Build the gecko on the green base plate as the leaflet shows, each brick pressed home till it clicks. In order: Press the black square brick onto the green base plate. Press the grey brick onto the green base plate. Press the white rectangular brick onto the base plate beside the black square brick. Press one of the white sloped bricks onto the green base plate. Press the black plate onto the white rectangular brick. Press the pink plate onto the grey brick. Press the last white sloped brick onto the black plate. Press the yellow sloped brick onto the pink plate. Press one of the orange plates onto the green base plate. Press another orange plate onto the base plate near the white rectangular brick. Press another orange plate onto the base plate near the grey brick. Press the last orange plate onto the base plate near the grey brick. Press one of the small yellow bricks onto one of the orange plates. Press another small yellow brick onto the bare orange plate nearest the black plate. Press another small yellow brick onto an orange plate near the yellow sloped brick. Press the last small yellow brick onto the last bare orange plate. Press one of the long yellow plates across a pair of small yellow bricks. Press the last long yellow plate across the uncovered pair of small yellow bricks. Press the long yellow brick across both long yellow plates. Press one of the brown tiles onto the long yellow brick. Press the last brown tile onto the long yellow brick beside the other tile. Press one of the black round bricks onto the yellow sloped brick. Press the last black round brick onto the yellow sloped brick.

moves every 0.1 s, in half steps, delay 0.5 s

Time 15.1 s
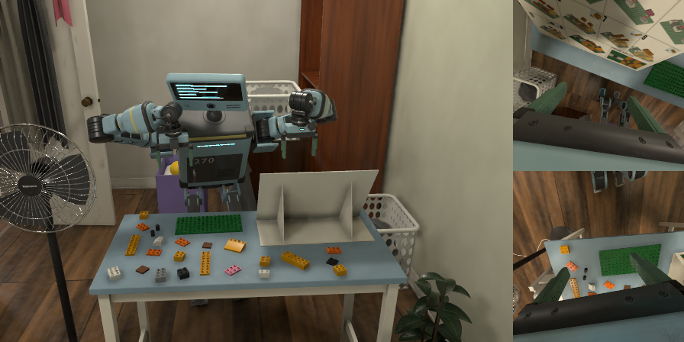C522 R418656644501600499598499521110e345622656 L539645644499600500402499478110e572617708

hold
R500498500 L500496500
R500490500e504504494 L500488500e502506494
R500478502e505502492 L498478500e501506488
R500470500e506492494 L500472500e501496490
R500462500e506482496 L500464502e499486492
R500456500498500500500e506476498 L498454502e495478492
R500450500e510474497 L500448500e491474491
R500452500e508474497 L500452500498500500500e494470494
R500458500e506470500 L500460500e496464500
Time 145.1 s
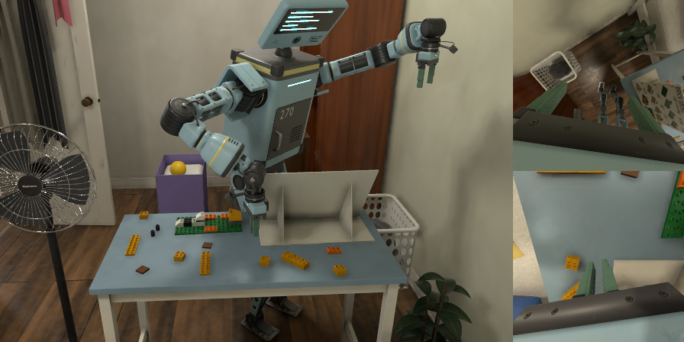C522 R497689569500600499469501595013e435591586 L666583681500600499438499421110e640562745

R595498505500510500500
R605508504500510500500
R607512506500512500500
R607516506500512500500
R607516506498510499500
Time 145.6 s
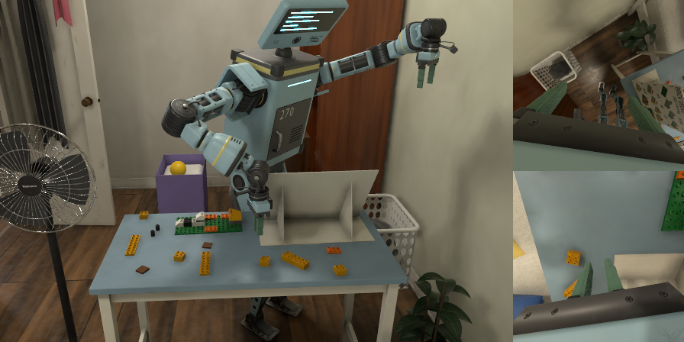C522 R504686570501600499472501596037e439594583 L666583681500600499438499421110e640562745

R605514504498510499500e595536485
R603514505500512500500
R603516505500512500500
R600522505498510499500
R584530504498510499500
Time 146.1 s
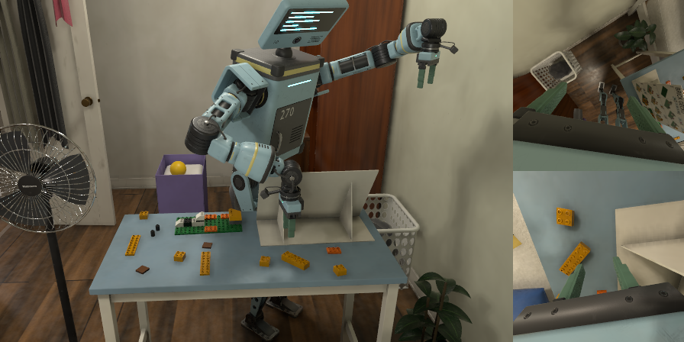C522 R532688571501600500482500598052e462607576 L666583681500600499438499421110e640562745

R559538503500508500500
R532538503
R512530501498502499500
R501518498
hold
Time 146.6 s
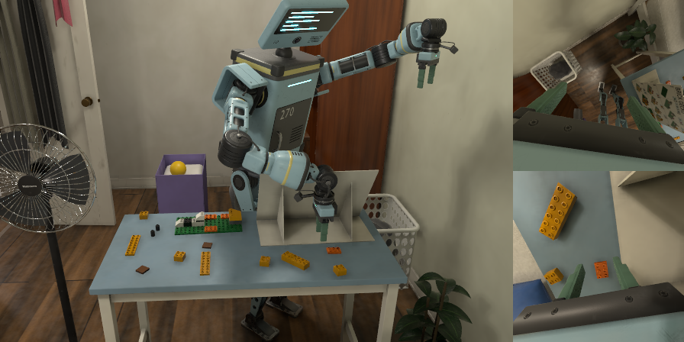C522 R560693573501600499492501600052e487616576 L666583681500600499438499421110e640562745

hold
hold
R497510500
R497520500500502500500
R497524500
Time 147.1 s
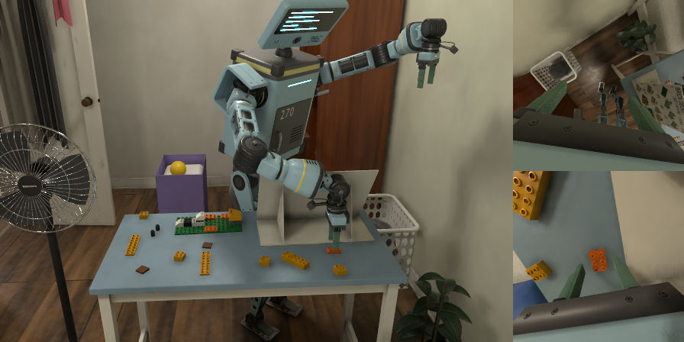C522 R566701573501600499496501600052e493620578 L666583681500600499438499421110e640562745

R500522500501502498500
R502518501
R500514500
R500508500
hold
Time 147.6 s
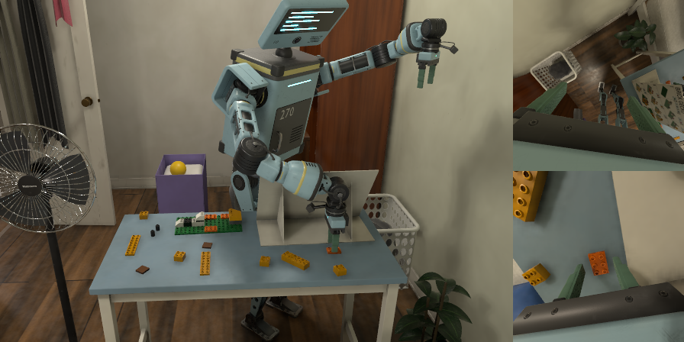C522 R565704573501600499497501600052e493621578 L666583681500600499438499421110e640562745

hold
R500500500500500500460
R500500500500500500460
R500500500500500500460
R500500500500500500466
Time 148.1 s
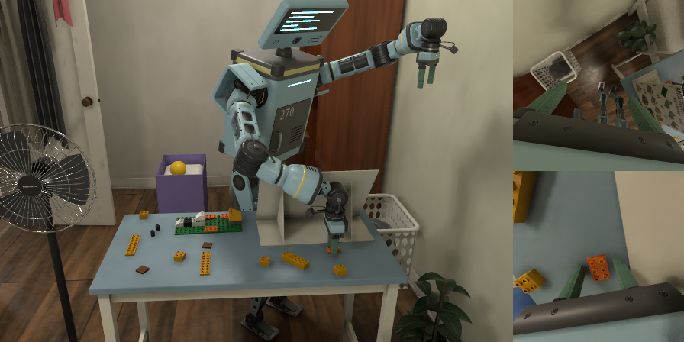C522 R565707573501600500497500600052e493623579 L666583681500600499438499421110e640562745

hold
hold
R500476500
R500450500e491472486
R500428500
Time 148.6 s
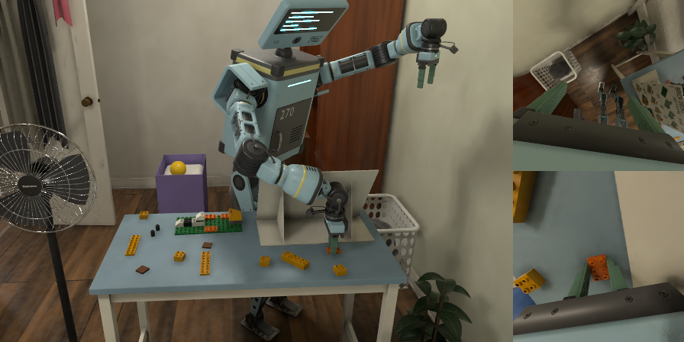C522 R565707573501600500497500600031e493623579 L666583681500600499438499421110e640562745

R499422502
R500426500
R500444500
R500476500
R498504499
hold
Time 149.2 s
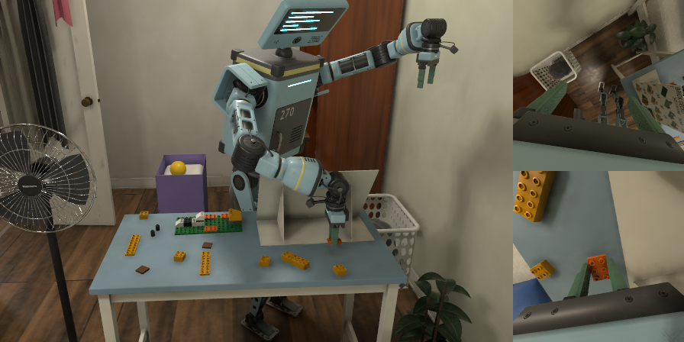C522 R565694573502600499497501600031e490616576 L666583681500600499438499421110e640562745

R500504500
hold
hold
hold
B500500495
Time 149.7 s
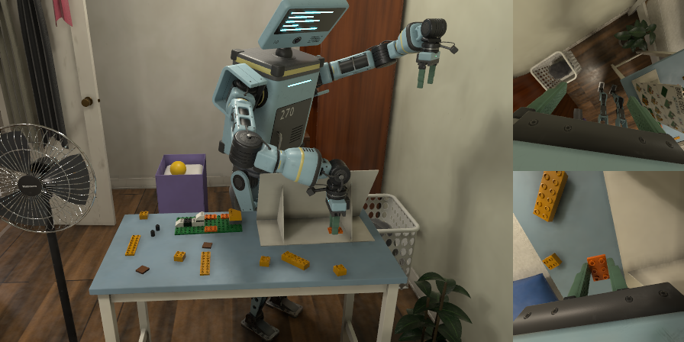C522 R565688573501600500497500600031e489614575 L666583681500600499438499421110e640562745

B501499487
B502497477
B504496468
B504495459
B505494451
B506492444
B506492438
